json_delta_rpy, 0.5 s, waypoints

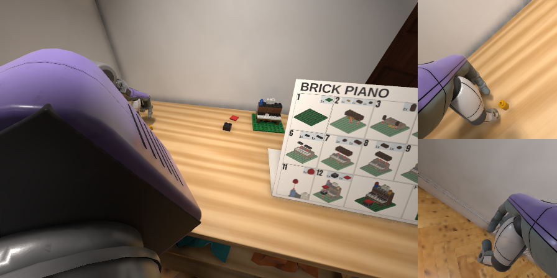R 454 -490 327, 0 0 -100, 76 -65 0, 7, tips 17 31 107, 18 63 108, 6 44 74, -10 40 66. L 219 658 57, 0 0 -100, -79 -61 1, 17, tips 15 -25 124, 15 -69 126, 6 -44 74, -10 -40 65. Base. Head 60 40. Camera 171 74 393, 38 66 -64, 87 -50 0

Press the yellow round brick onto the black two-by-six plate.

{"right": {"position": {"x": 0.3, "y": -0.2, "z": 0.0}, "thumb": {"thumb_x": 0.0, "thumb_y": 0.8, "thumb_z": -0.1}, "index": {"index_x": -0.1, "index_y": -0.2, "index_z": -0.1}, "middle": {"middle_x": 0.0, "middle_y": 0.1, "middle_z": 0.3}, "ring": {"ring_x": 0.0, "ring_y": 0.2, "ring_z": -0.2}}, "left": {"position": {"x": -3.0, "y": 1.4, "z": -6.4}, "rotation": {"roll": 0.0, "pitch": -0.1, "yaw": 0.1}, "thumb": {"thumb_x": 0.2, "thumb_y": 0.3, "thumb_z": 0.0}, "index": {"index_x": -0.3, "index_y": 0.4, "index_z": -0.1}, "middle": {"middle_x": -0.1, "middle_y": -0.2, "middle_z": 0.2}, "ring": {"ring_x": 0.0, "ring_y": -0.2, "ring_z": -0.1}}, "base": {"forward": 0.1, "left": 0.0, "turn_left": 0.0}}
